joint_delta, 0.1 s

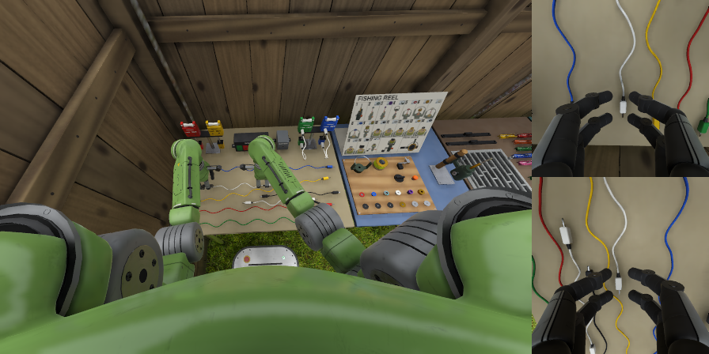R joints -28 -13 66 39 36 -112 65, 456 -1 59, 0 0 -100, 100 -1 0, 22, tips 18 -19 146, 18 19 147, -18 19 146, -18 -19 146. L joints 9 -27 75 43 36 -110 27, 458 254 59, 1 0 -100, -100 0 -1, 22, tips 18 19 147, 18 -19 146, -18 -19 147, -18 19 147. Torso joints 790. Base. Camera 95 -2 816, 45 -2 -90, -4 -100 0

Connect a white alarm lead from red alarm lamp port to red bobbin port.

R500500500500500500500501t500500500i500500500m500499500r500500500 L501501497500499503498501t500500500i500500500m500500500r500500500 B500500500
